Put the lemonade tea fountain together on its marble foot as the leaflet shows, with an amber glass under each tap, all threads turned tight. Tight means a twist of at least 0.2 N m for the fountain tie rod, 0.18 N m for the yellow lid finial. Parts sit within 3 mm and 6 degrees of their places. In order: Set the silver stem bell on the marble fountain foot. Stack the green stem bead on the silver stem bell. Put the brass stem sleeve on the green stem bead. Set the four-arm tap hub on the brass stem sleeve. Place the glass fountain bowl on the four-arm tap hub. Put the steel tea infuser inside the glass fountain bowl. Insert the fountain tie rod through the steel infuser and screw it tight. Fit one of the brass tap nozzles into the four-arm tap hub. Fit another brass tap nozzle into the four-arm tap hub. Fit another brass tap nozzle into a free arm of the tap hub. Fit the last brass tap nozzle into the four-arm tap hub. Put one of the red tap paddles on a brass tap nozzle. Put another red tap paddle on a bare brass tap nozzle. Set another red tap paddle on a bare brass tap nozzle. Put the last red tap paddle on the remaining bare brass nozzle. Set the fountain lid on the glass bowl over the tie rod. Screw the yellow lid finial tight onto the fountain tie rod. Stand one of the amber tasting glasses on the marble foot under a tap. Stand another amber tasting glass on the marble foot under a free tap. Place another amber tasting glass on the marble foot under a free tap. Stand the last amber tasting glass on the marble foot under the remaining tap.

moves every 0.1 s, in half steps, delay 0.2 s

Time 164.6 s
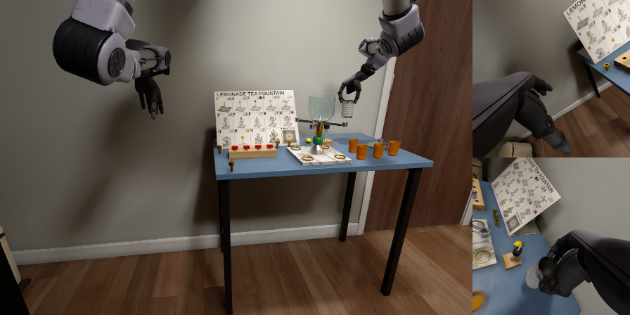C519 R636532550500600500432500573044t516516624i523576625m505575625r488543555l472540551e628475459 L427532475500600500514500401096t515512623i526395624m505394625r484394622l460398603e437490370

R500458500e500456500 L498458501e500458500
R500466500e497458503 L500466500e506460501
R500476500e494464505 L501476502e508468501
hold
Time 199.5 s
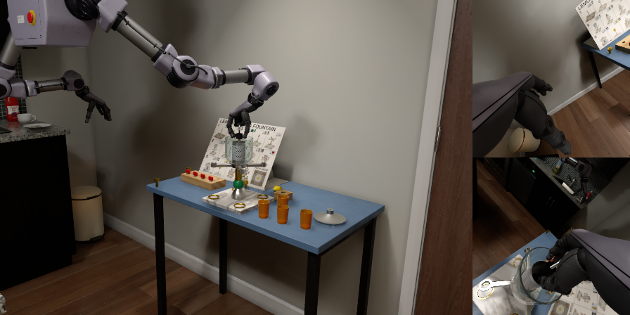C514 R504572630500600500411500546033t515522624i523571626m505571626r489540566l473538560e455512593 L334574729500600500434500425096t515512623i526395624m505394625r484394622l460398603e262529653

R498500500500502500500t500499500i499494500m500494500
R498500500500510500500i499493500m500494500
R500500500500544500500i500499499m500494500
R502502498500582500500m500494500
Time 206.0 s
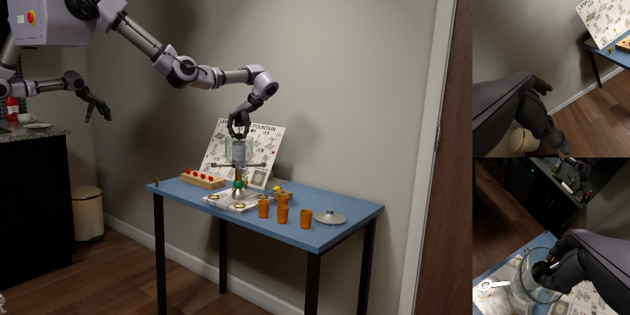C514 R504572630500600500412500547027t515525624i522568625m505567625r489540566l473538560e455512592 L334574729500600500434500425096t515512623i526395624m505394625r484394622l460398603e262529653

R500502500500544500500i500496500m500495500
R500502500500582500500t500498500i500496500m500495500
R500502498500604500500i500501500
R500500500500610500500t500504499i500499499m500499499
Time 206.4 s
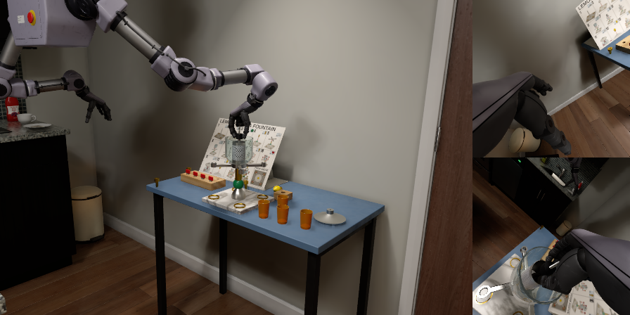C514 R504572630500600499423500564024t515524624i522564625m505562625r489540566l473538560e454514587 L334574730500600500434500425096t515512623i526395624m505394625r484394622l460398603e262529653

R500500500502612500500t501511498i500495498m500496497r500501498l500500498
R500500500502614498500t502517496i499492498m500492496r500500497
R500500500502614498500t502517496i499491498m500491496l500500497
R500500502502614498500m500490496r500500497
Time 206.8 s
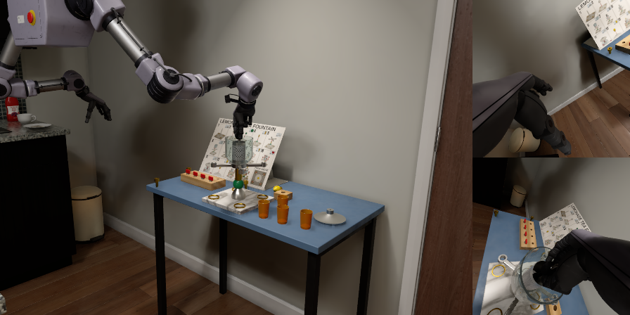C514 R504572630500600498491501600021t514526624i522563625m505562625r489540565l473538559e445521563 L334574729500600500434500425096t515512623i526395624m505394625r484394622l460398603e262529653

R500500502502612498500i499491497r500500497l500500498
R500500500500612498500l500500498
R500500500500612498500r500500497l500500498
R500500500500614498500
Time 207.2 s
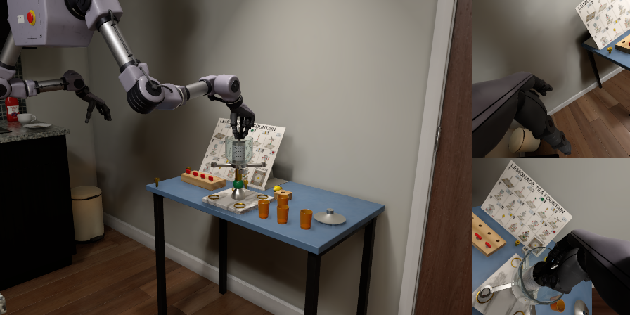C514 R505572630499600499565501576020t514527624i522562625m505561625r489540561l473538556e431529557 L334574729500600500434500425096t515512623i526395624m505394625r484394622l460398603e262529653

R500500500498614498500t503516496r500501497l500501498
R500500500498612498500
R500500500498612498500
R500500500498614500500r500501499l500501498
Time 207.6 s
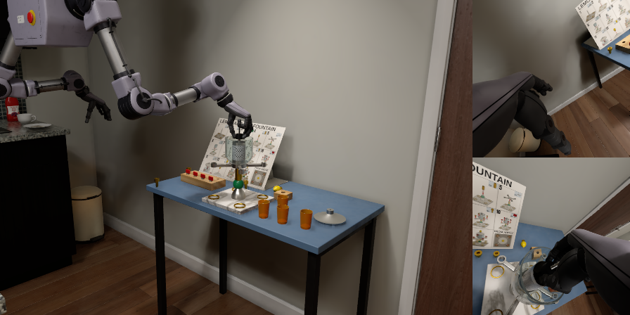C514 R505572630499600500600501506020t514527624i522562625m505561625r488541558l473539554e419537573 L334574730500600500434500425096t515512623i526395624m505394625r484394622l460398603e262529653

R500500502496614500500
R498500502496614500500
R498498502498612500500m500492497r500501499l500501499
R498498502498604500500
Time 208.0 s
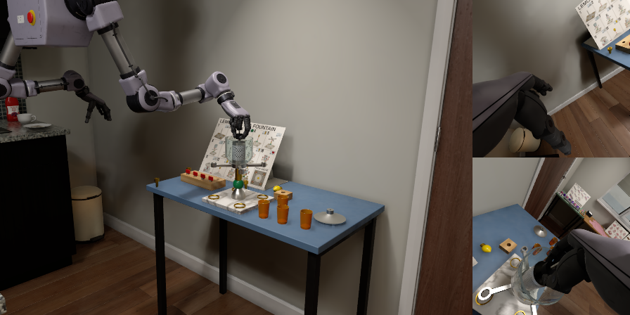C514 R505573630500600500573501432020t514527624i522562625m505561625r488542557l472540552e421535595 L334574729500600500434500425096t515512623i526395624m505394625r484394622l460398603e262529653

R500498502498570500500
R500498502
hold
hold
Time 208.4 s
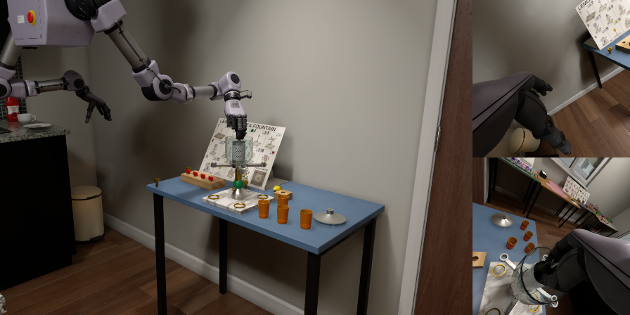C514 R505572629500600500522500403020t514527624i522562625m505562625r488543556l472540551e431526608 L334574729500600500434500425096t515512623i526395624m505394625r484394622l460398603e262529653

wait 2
Rt501508498i500495499m500495498
Rt500499500i500499500m500499500
Ri500501500m500501500
R500500502500498500500t500499500
Ri500501500m500501500
R500500500500490500500t500499500
R500500500500456500500t500495500i500505499m500505499
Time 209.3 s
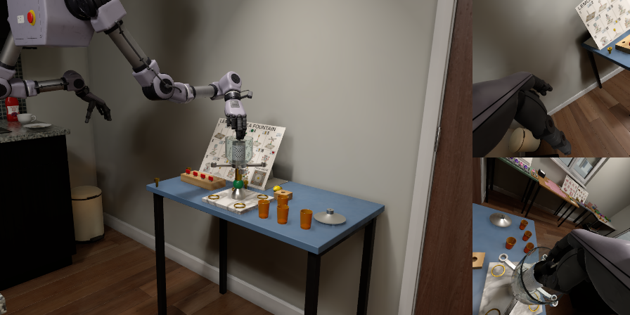C514 R505572630500600500523500403023t514526624i522565625m505564626r488543556l472540551e431526609 L334574729500600500434500425096t515512623i526395624m505394625r484394622l460398603e262529653

R500502500500418500500i501506500m500509499r500498505l500498504
R500502500500396500500m500509499r500499505l500499504
R500500500500390500500t501500500m500504500r500499505l500499504
R500500500500388500500r500499506l500499504
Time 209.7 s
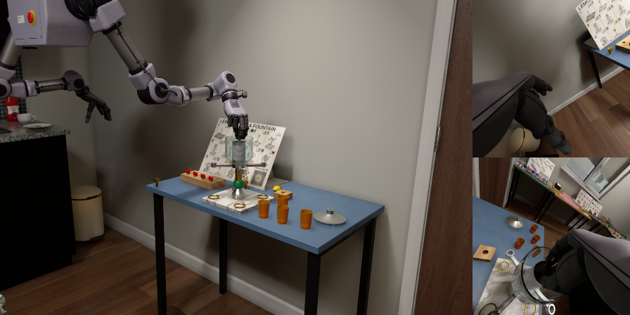C514 R505572630500600500550500413031t514523624i522568625m505568625r488542557l472540552e426530604 L334574730500600500434500425096t515512623i526395624m505394625r484394622l460398603e262529653

R500500500500388500500m500498500l500499504
R500500500502388500500r500499504l500499504
R500498500502388500500
R500500498502388500500
